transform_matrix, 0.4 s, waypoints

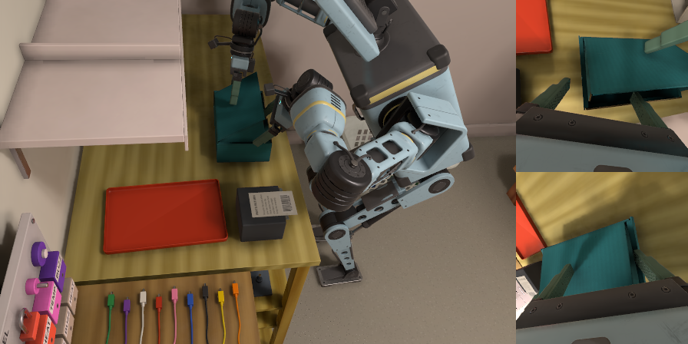R 505 -60 110, 16 32 -94, -11 -94 -34, 110. L 440 92 113, 53 -22 -82, -31 -95 6, 110. Base. Camera 647 980 936, -16 -65 -74, -99 14 9
right matrix: 0.981 -0.114 0.156 0.505 -0.159 -0.935 0.316 -0.060 0.110 -0.335 -0.936 0.110; gripper: 0.110
left matrix: 0.792 -0.312 0.525 0.440 -0.227 -0.948 -0.222 0.092 0.567 0.057 -0.822 0.113; gripper: 0.110
base: 0.000 0.000 0.000

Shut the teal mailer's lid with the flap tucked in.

right matrix: 0.979 -0.137 0.149 0.505 -0.164 -0.969 0.187 -0.056 0.119 -0.207 -0.971 0.096
left matrix: 0.792 -0.277 0.544 0.430 -0.221 -0.961 -0.166 0.094 0.569 0.011 -0.822 0.109
